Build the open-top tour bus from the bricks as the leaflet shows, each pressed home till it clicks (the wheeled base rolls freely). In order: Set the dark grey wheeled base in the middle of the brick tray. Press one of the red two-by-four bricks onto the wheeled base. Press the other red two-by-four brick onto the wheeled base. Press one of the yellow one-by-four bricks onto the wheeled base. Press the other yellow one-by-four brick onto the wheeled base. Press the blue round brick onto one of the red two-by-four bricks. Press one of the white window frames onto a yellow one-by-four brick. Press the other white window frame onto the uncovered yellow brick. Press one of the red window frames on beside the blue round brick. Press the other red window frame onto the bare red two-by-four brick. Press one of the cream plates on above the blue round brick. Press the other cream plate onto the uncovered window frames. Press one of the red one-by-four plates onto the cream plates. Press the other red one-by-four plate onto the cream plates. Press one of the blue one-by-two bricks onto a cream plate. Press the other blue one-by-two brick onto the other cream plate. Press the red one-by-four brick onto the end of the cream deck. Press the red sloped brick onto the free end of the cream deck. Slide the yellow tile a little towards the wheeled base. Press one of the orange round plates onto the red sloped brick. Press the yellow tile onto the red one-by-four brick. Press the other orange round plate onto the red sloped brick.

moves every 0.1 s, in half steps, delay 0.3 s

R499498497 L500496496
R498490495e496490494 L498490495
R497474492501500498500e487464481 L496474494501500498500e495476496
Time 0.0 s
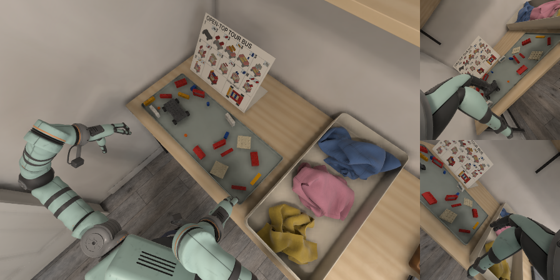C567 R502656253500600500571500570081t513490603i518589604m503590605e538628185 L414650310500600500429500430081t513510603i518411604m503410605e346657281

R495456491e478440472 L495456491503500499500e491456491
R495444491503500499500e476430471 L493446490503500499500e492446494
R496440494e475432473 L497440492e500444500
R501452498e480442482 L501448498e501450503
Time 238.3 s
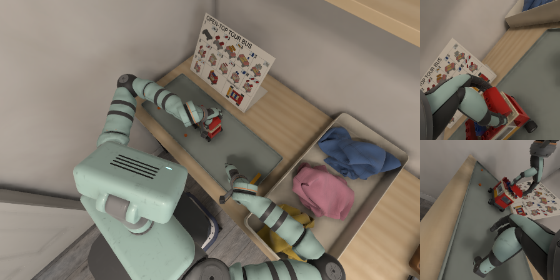C567 R513707292500600503476497597038t513505597i513575600m505536563e569655215 L496688346499600501426500432057t513495605i520425606m506425605e415651368

Rt500504499i500499499m500500499 L498500499
Rt500499500i500497500 L498502499
Rt500501500i500496500 L498504499
hold
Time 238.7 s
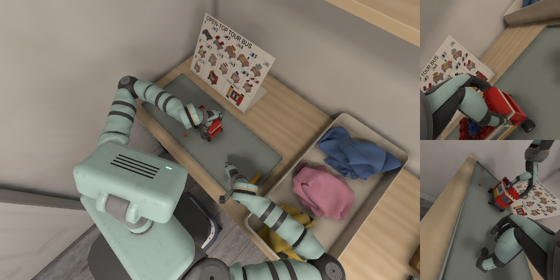C567 R513707292500600503476497597020t514517591i514562592m505536563e569655215 L496692346499600501426500432057t513495605i520425606m506425605e414653368

Ri500499500
Rt500504499i501496498m500500499
Rt500502500i500499500m500501500
Rt500502499i500497499 L499504497
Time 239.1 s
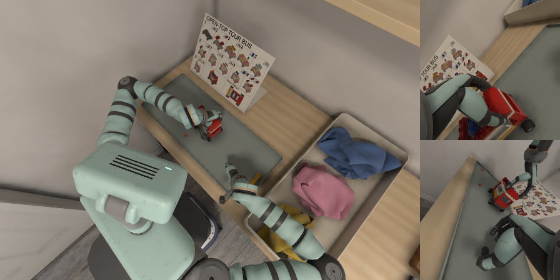C567 R513707292500600503476497597018t514518590i514560592m505536562e569655215 L495692346499600501426500432057t513495605i520425605m506425605e414654368

Rt500500501i499502501m500500501 L499508497
Ri500501501 L498514499
L498518499
L498522499
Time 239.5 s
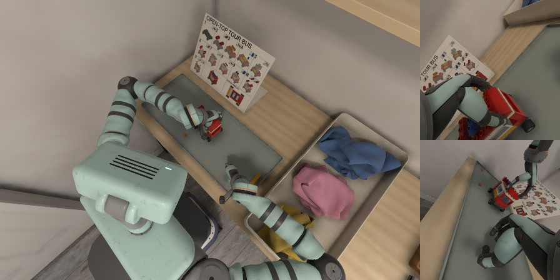C567 R513707292500600503476497597014t514521590i514557591m505537562e569655215 L496692346499600501426500432057t513495605i520425605m506425605e414654368

L498526499
L498526499
hold
hold
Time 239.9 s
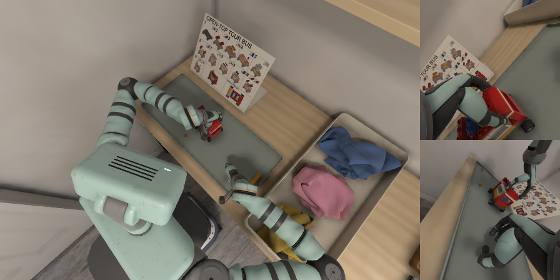C567 R513707292500600503476497597014t514520591i514558592m505536562e569655215 L496693346500600502426501432057t513495605i520425605m506425605e414655368

hold
L496522500
Rt500499501i499502502
Rt501493508i498509509
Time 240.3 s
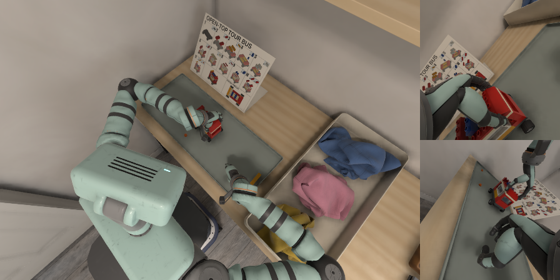C567 R513707291500600503476497597014t514520591i514558592m505536563e569655215 L496694346500600502426501432057t513495604i520425605m506425604e414655368

Rt501485513i498521513
Rt501477511i500523509
Rt501477505i501518503
Rt499485501
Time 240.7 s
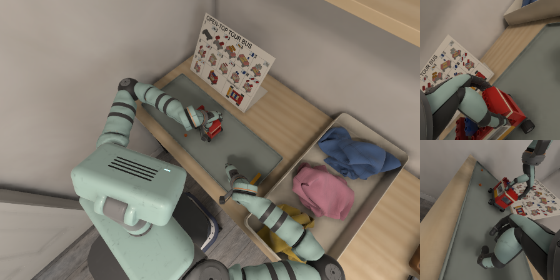C567 R513707292500600503476497597018t514519593i513562596m505536563e569655215 L496694346500600502426502432057t513495604i520425605m506425604e414656368

Rt498493499i500505499
Rt498497499
Rt499503500i500499500 Lt502468494i499515499m499515498
R510494502500508500500t499505501i500496501 L496516498t501485499i499507500m500507499
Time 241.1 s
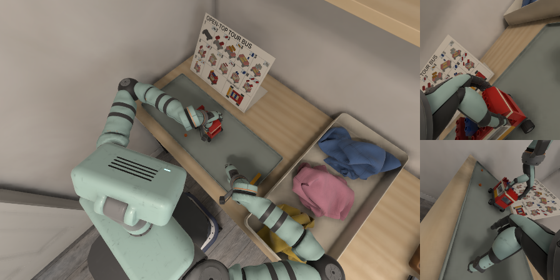C567 R513707292500600503476497597054t515495604i513586605m505536563e569655215 L496694346500600502426502432057t513495604i520425605m506425604e414655368

R522488501500518500500i500496501 L496508498t500501500i500500501m500500501
R529486500500526500500t500504501i500495501 L498502499i500499500m500499500
R534490498500532500500t500501500i500498500 L498496499t500502500i500499500m500499500
R535494496498534499500t500503501i500495501 L496490498t500501500i500498500m500498500
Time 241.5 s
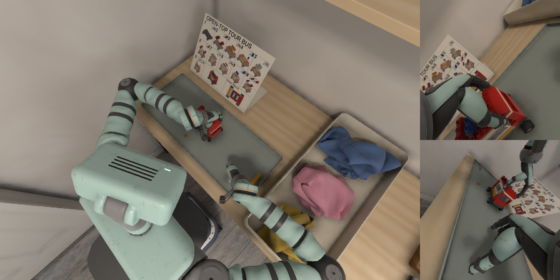C567 R514706292500600503480497598054t513494604i513586605m505536563e569654214 L496694346500600502426501432059t513496604i520424605m506424604e414655368

R533496495498536499500t500499500i499500500 L497488497t500503500i500496500m500497500
R532498497500536500500t500499500i500501500 Lt500506500i500495500m500495500
R534502498500534500500 L499494497t500504500i500498500m500497500
R534504498498534499500 L498492499t500501500m500499501
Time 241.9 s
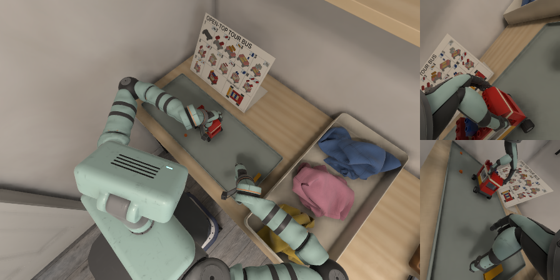C567 R522705292500600502504498600049t512497605i513581606m505536563e570653211 L496693346499600501426500432064t513499604i520422605m506422605e414655368

R534502498498536499500 L498486499
R534502498500536500500 L496472500500502500500
R534506498500534500500 L490456502500506500500e488484501
R532508497498534499500 L466454515500508500500
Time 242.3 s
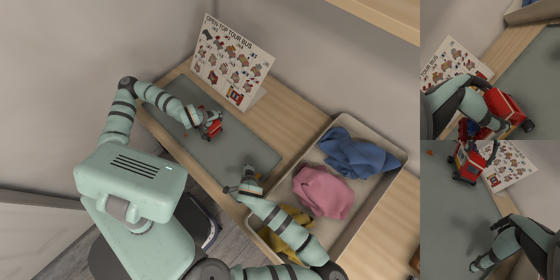C567 R530706291500600501531499595051t513496605i513583605m505536563e570653211 L495692346499600501426500432071t512503604i520419605m506419605e414654368

R532508497498534499500 L434460533500512500500
R528512497500532500500 L415472545501514498500
R523518497500528500500 L408486548501514498500
R514514498498518499500 L407498549500514500500
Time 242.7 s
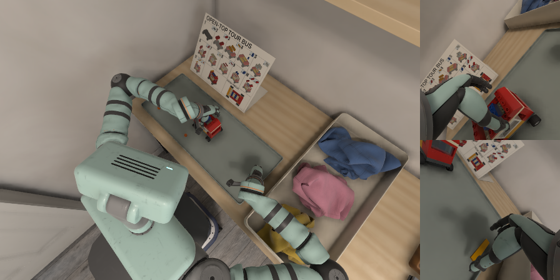C567 R538707291500600501555500584051t513496605i513583605m505536563e570653212 L490684349499600501423500436071t513502604i520419605m506419605e409649368

R505506498 L409504548499514502500
L410510547500514500500
L410514547500514500500
L411518545500514500500
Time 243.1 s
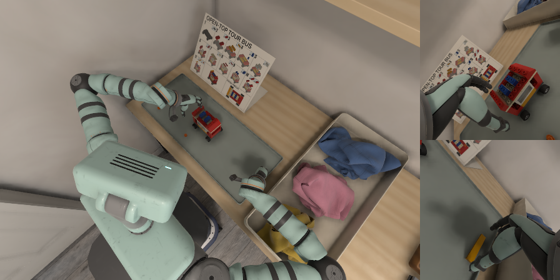C567 R542711291500600500568500573051t513496605i513583605m505536563e570655213 L470682360500600502417501445071t512502604i520419605m506419605e380639360

L413522546501514498500
L414530548501514498500
L416536549500514500500
L418544544500516500500
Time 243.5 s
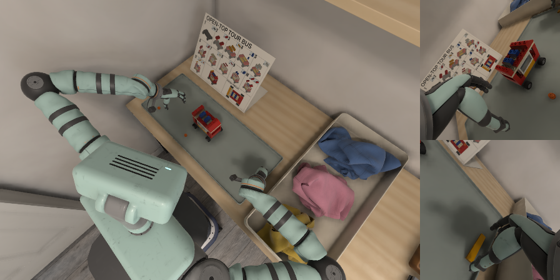C567 R542711291500600500568500573051t513496605i513583605m505536563e569655213 L451686370501600501411501454070t512502604i520419605m506419605e366615340

L423554537500516500500
L436562530502514501500
L450568523502514501500
L468562516501514503500
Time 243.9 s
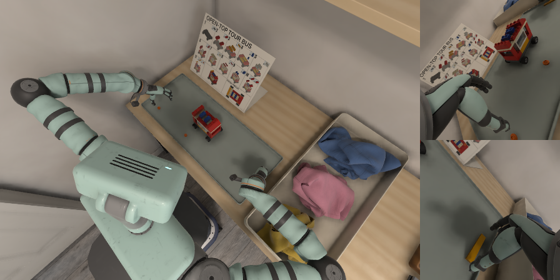C567 R542711291500600500568500573051t513496605i513583605m505536563e570655213 L433695381503600501407503464070t512502604i520419605m506419605e361614334

L484548506501512503500
L492528498502508501500
L497508497
L499498497
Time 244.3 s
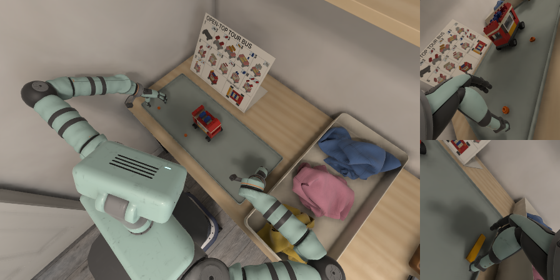C567 R542711291500600500568500573051t513496605i513583605m505536563e569655213 L424710386503600501404503474070t512502604i520419605m506419605e359622338

hold
hold
R499510497
R500524496
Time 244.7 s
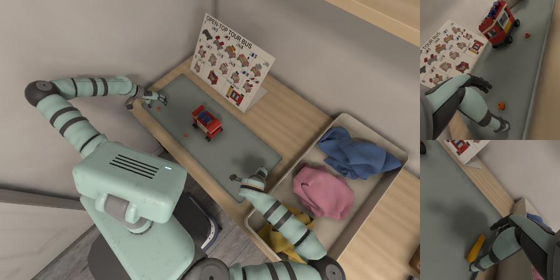C567 R542711291500600500568500573051t513496605i513583605m505536563e569655213 L423712386503600501403503476070t512502604i520419605m506419605e360624340

R500528496
R500526496
R499516497
hold
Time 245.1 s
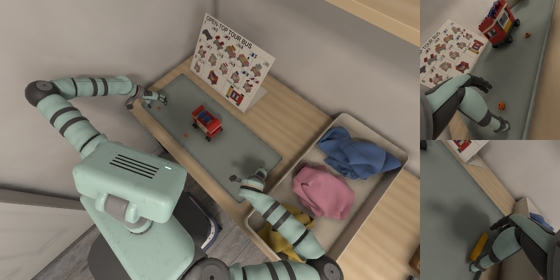C567 R542714291500600500568500573051t513496605i513583605m505536563e569657213 L423712386503600501403503476070t512502604i520419605m506419605e360624340

Rt500499500
Rt500504501i500495501m500500499
Rt500509501i500490501m500500497
Rt500510501i500489501
Rt500506501i500493501m500500497
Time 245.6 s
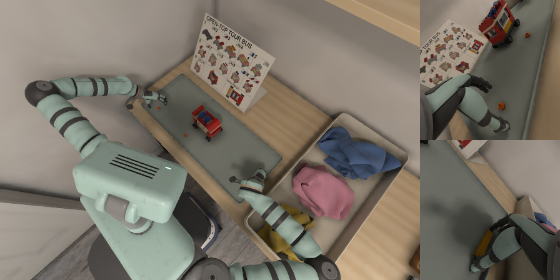C567 R542718291500600500568500573051t512496605i513583605m505536563e569660213 L423712386503600501403503476070t512502604i520419605m506419605e360624340

Rt500503500m500500497
Rt501500500i500499500
Rm500500497
Rt500501500
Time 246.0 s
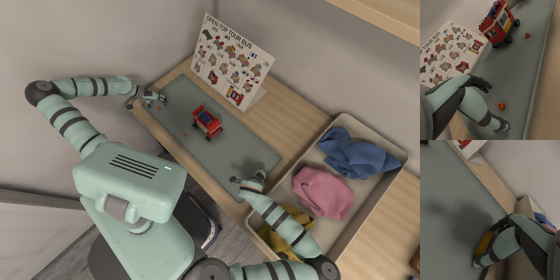C567 R542717291500600500568500573042t512502606i513576606m505537560e569659213 L423712386503600501403503476070t512502604i520419605m506419605e360624340

hold
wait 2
R497498501
R490498508
R483498514
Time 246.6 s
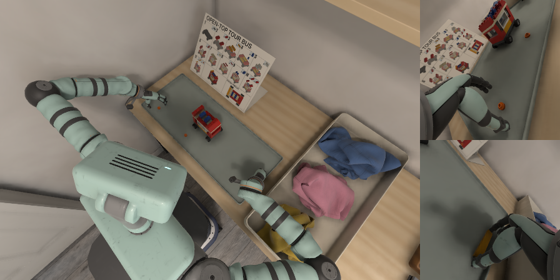C567 R542717291500600500568500573042t513502606i513576606m505537556e569660213 L423712386503600501403503476070t512502604i520419605m506419605e360624340

R479498517i501498500
R478498519
R483498514
R490498507t500502500
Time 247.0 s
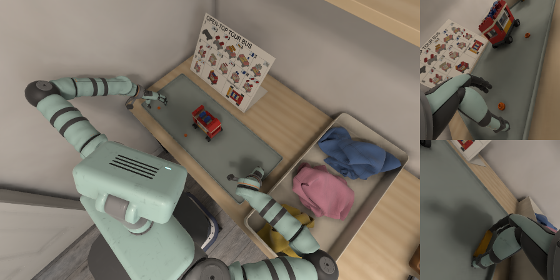C567 R540717293500600500568500573042t512502606i512576606m505537556e569660216 L423712386503600501403503476070t512502604i520419605m506419605e360624340

R497498503
hold
Rt501502500i500498500
R499498497
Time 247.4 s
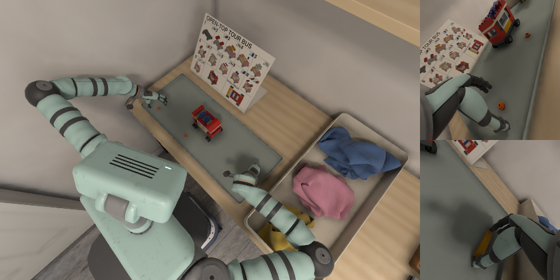C567 R537717296500600500568500573042t512502606i513576606m505537556e568662221 L423712386503600501403503476070t512502604i520419605m506419605e360624340

hold
Rt500501500i500499500
Rt500499500i501500500
Ri500501500
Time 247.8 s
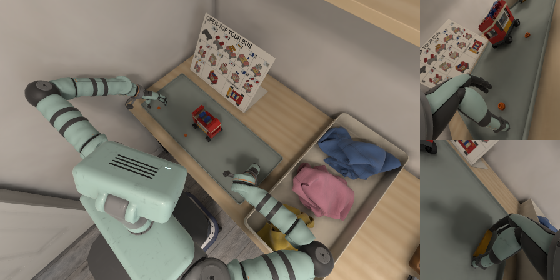C567 R536717296500600500568500573042t512502605i512576606m505537556e568662221 L423712386503600501403503476070t512502604i520419605m506419605e360624340

Rt500498500i500502500
Rt500497500i500503500
hold
hold
hold
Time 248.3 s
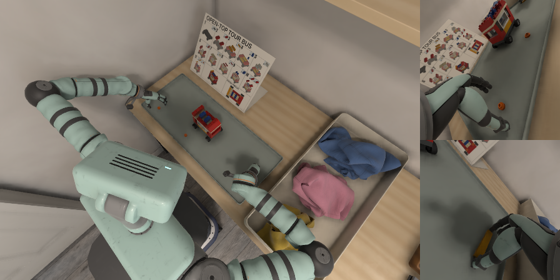C567 R536717296500600500568500573044t512501605i513577606m505537556e568662221 L423712386503600501403503476070t512502604i520419605m506419605e360624340

Rt500499500
hold
R499492497
R499486497
R501476498t500499500i500503500m500500502
R501466498i500504500m500500504
R499470497t501498500m500500505
Rm500500504
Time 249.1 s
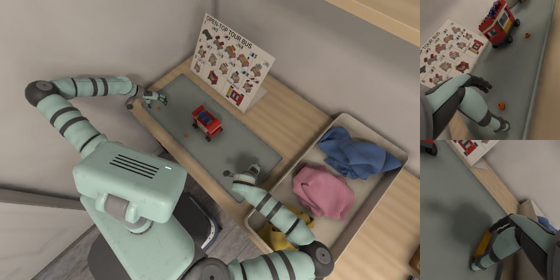C567 R536717296500600500568500573048t512498605i513579606m505537556e568661221 L423712386503600501403503476070t512502604i520419605m506419605e360624340

Rm500500503
hold
Ri500501500
Li499500500m500502500
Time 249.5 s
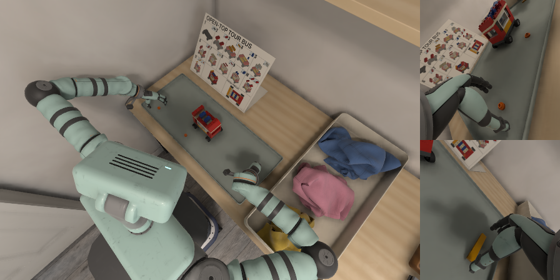C567 R536711296500600500568500573051t513496605i513583606m505536560e568658221 L423712386503600501403503476070t512502604i520419605m506419605e360624340

Lt500502500i497497500m499517496
Lt500505500i495494499m498534483
Rt500499500 Lt500507499i494493498m499537467
Lt500506499m501526466
hold
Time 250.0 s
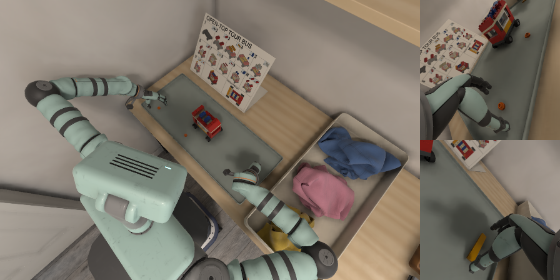C567 R536711296500600500568500573052t513496605i513584605m505536562e568658222 L423712386503600501403503476067t512503604i518417605m505430603e360624340

Li499499500
Lm500501494
hold
Lt501499500i500504501
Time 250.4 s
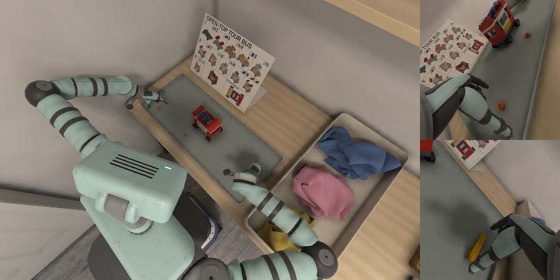C567 R536712296500600500568500573053t513495605i513584605m505536562e568658222 L423712386503600501403503476061t512510603i513411603m505463568e360624340

L499500497t500494501i500511497
L499502497t500491499i500516490m500500499
L501504498t500488495i500514487
L501504498t500487488i500511490
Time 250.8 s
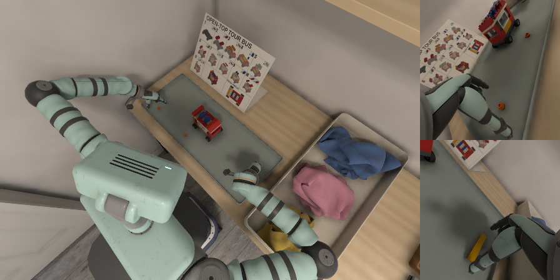C567 R536712296500600500568500573053t513495605i513584605m505536562e568658222 L423712386503600501403503476059t513510603i513414604m505464563e360624340

L499502497t500489488i501510496
L499502497t500489491i501510499
L499504497t501490496i501505500
L499504497t501490499i500504500
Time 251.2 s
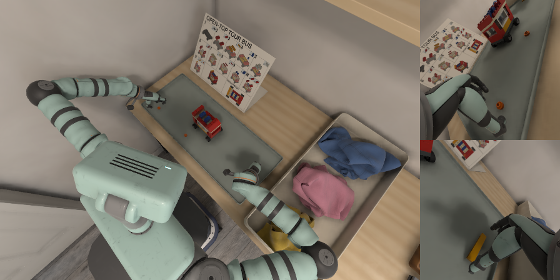C567 R536712296500600500568500573053t513495605i513584605m505536562e568658222 L423714387503600501403503476033t513494597i513433592m505464562e360625341

L501504498t500496500i500502500
L501504498t500499500
L499504497t500500499
L499504497t500499500
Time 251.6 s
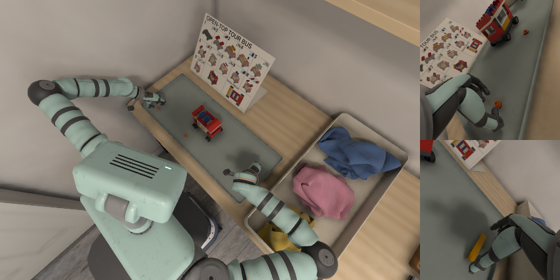C567 R536712296500600500568500573053t513495605i513584605m505536562e568658222 L423716387503600501403503476018t514482591i514440592m505464562e360625342

L500504496t501497499i501504498m500500499
L500504496t501498500i500501500m501500500
L501502498498500499500i500499500m500500501
L500502500m500500501
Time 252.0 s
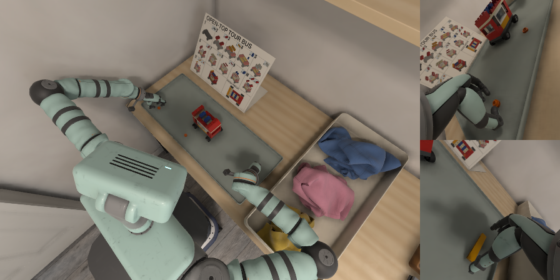C567 R536712296500600500568500573053t513495605i513584605m505536562e568658222 L423717387503600501403503476017t513482590i514441592m505464562e361626342

L499508497
L499512497
L499510497
L499506497
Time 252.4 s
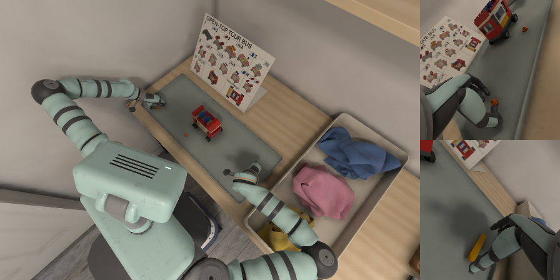C567 R536712296500600500568500573053t513495605i513584605m505536562e568658222 L423719387503600500403503476015t514480590i514441591m505464563e361627343

hold
hold
Lt500499500i500501500
Lt500495500i500505500
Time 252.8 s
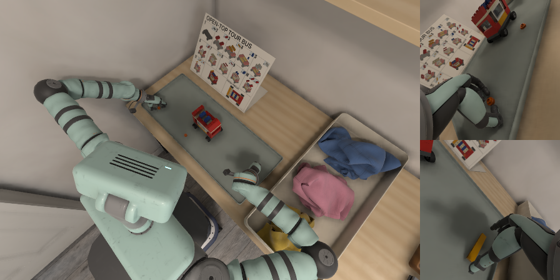C567 R536711296500600500568500573053t513495605i513584605m505536562e568658222 L423721386503600500403503476015t514479590i514441591m505464563e362628344

L501498498
Li500505500
Li500505500
hold
Lt500498500i500505500
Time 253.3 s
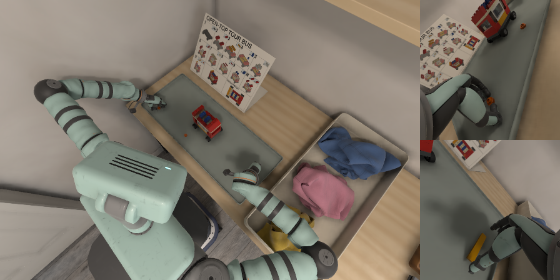C567 R536712296500600500568500573053t513495605i513584605m505536562e568658222 L423721386503600500403503476009t514476590i514445591m505464563e362628344

Li500505500
Li500503500
Lt500500499i500501499m500500499
Lt501497498i501503498m500500497
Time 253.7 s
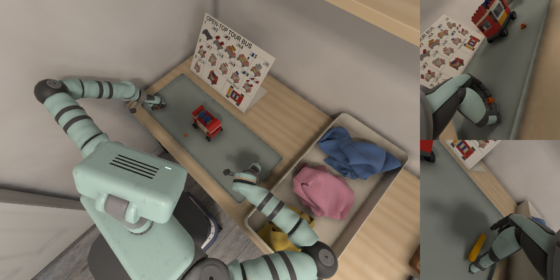C567 R536712296500600500568500573053t513495605i513584605m505536562e568658222 L423721386503600500403503476006t514474590i515449591m505464563e362628345

hold
L499498497t501496499i501504499m500500497
Lt500496499m500500497
hold
Lm500500497
hold
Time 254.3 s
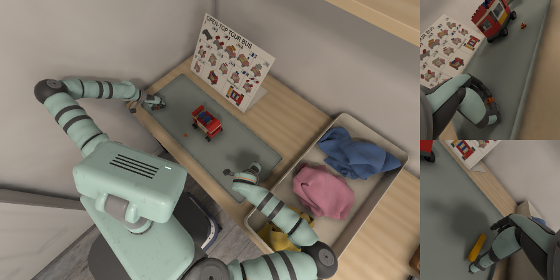C567 R536712296500600500568500573053t513495605i513584605m505536562e568658222 L423721387503600500403503476005t515474589i516450591m505464560e362628345

R501496498
R503480495502498501500 Lm500500498
R505460489502494501500 L499496497
R512444475500490500500 L499488497
R520436456500486500500 L501480498t500495499i500505498m500499498
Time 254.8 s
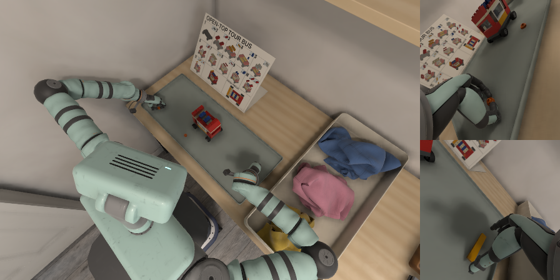C567 R536711296500600500568500573053t513495605i513584605m505536562e568658222 L423721386503600500403503476005t515474590i516450591m505463556e362628345

R530438441500486500500 L504466495502506501500
R535446430500486500500 L508452493502516501500
R536456426500486500500 L524436487500522500500
R537464425500486500500 L546426477500526500500
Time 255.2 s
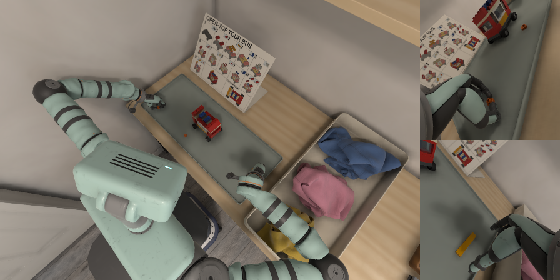C567 R539701291500600501563500578053t513495605i513584605m505536562e570650212 L423720387503600500403503476005t515474590i515450592m505463554e362627344

R538470423497486501500 L563428469500530500500
R541474422497486501500 L573436466500530500500
R541478422500486500500 L581448463498530499500
R541480420500488500500 L585456460498530499500
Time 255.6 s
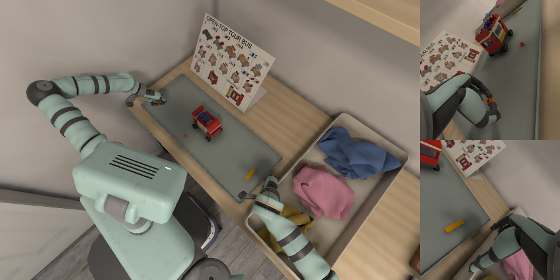C567 R547691275500600501554499584053t513495605i513584605m505536562e567640188 L429707384503600501400503491005t515474591i515450592m505462553e360625341

R540484419500488500500 L587462459500530500500
R540488419500486500500 L588466457500530500500
R541494420500486500500e430464450 L588470457499530497500
R541498422500486500500e441478462 L590474458499530497500
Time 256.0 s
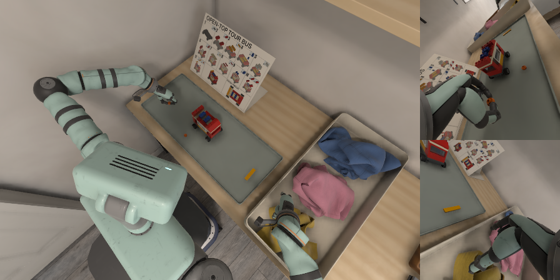C567 R556686258500600500545500589053t513495605i513584605m505536562e552628164 L446695376502600500401502514005t515474591i515450592m505462553e365626346

R532506435498486499500 L593478457500530500500e579514548
R521516455498488499500 L593482457500528500500e585514544
R512512475498492499500 L593484457501528498500
R505502489 L591490456501530498500
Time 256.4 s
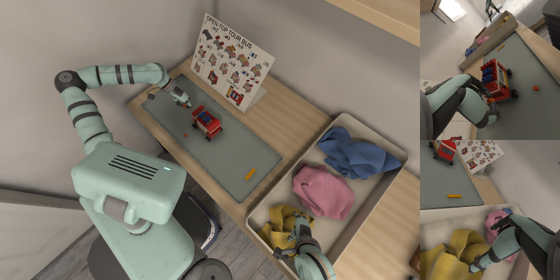C567 R563685243499600501537499593053t513495605i513584605m505536562e535619152 L463690368502600499406502534005t515474591i515450592m505462553e377630356

L580496460501530498500
L567500465499530497500
L549506474499526497500
L529514485501520498500
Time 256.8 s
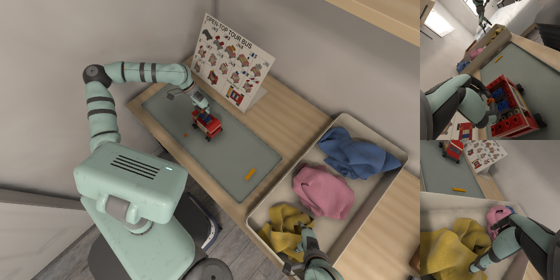C567 R568688235499600500530500595053t513495605i513584605m505536562e532619150 L487687357501600499418502557005t515474591i515450592m505462553e397633365

L512512492500512500500
hold
L498498499
hold
